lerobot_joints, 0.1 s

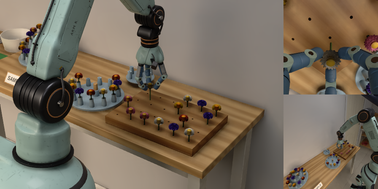R joints 2 17 111 0 43 -107, 432 -18 955, 0 0 -100, -26 97 -1, 27, tips 0 -21 146, 18 11 147, -19 11 147. Torso joints 268. Base. Camera -748 -852 1713, 70 52 -48, 59 -81 -1
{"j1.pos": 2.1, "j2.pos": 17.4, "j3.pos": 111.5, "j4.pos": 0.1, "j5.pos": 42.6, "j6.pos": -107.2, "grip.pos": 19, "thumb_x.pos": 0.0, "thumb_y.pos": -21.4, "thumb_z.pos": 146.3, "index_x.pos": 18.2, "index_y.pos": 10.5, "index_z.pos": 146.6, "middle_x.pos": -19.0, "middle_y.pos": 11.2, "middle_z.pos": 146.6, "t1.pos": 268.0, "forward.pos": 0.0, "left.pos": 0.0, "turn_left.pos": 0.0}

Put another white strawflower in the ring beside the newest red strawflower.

{"j1.pos": -2.1, "j2.pos": 15.8, "j3.pos": 108.2, "j4.pos": -0.8, "j5.pos": 48.0, "j6.pos": -104.5, "grip.pos": 8, "thumb_x.pos": 0.0, "thumb_y.pos": -16.8, "thumb_z.pos": 144.5, "index_x.pos": 12.9, "index_y.pos": 7.3, "index_z.pos": 143.8, "middle_x.pos": -13.4, "middle_y.pos": 7.3, "middle_z.pos": 143.5, "t1.pos": 268.0, "forward.pos": 0.1, "left.pos": 0.0, "turn_left.pos": 0.0}
